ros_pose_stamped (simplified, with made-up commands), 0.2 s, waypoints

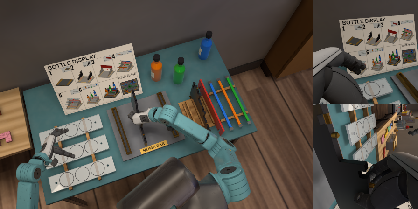R 527 -64 155, 64 -4 -76, 1 100 -4, 4, tips 18 39 122, 22 59 123, 5 57 121. L 474 263 241, 0 -64 -77, -100 0 0, 96, tips 15 12 123, 21 -106 124, 4 -106 125. Base. Camera 32 51 1493, 35 -15 -93, -37 -93 1
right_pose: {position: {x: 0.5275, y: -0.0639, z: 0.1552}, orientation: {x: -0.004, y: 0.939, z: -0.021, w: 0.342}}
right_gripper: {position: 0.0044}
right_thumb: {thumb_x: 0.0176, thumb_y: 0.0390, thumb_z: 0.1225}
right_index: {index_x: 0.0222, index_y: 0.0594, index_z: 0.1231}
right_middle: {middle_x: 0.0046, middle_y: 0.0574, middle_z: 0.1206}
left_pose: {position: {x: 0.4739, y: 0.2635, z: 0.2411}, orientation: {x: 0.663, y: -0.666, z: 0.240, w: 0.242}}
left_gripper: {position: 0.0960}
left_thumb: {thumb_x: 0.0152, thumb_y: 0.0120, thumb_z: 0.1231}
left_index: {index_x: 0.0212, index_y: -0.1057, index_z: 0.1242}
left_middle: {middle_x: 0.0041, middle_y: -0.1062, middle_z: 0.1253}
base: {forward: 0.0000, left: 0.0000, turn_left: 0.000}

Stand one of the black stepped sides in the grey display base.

right_pose: {position: {x: 0.5387, y: 0.0197, z: 0.1460}, orientation: {x: 0.013, y: 0.939, z: -0.009, w: 0.344}}
right_gripper: {position: 0.0000}
right_thumb: {thumb_x: 0.0179, thumb_y: 0.0545, thumb_z: 0.1159}
right_index: {index_x: 0.0212, index_y: 0.0511, index_z: 0.1199}
right_middle: {middle_x: 0.0046, middle_y: 0.0508, middle_z: 0.1169}
left_pose: {position: {x: 0.4737, y: 0.2636, z: 0.2412}, orientation: {x: 0.663, y: -0.666, z: 0.240, w: 0.242}}
left_thumb: {thumb_x: 0.0151, thumb_y: 0.0119, thumb_z: 0.1231}
left_index: {index_x: 0.0212, index_y: -0.1056, index_z: 0.1243}
left_middle: {middle_x: 0.0041, middle_y: -0.1061, middle_z: 0.1253}
base: {forward: 0.0001, left: -0.0004, turn_left: 0.000}
